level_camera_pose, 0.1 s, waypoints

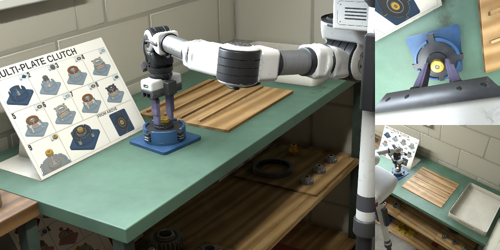R -98 579 1640, -1 100 0, 70 0 71, 38. Base. Camera 649, -2 35 94, 100 6 0
R475645660499600500570500571038 B500500500

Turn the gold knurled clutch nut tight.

R475645660500600500478500597038
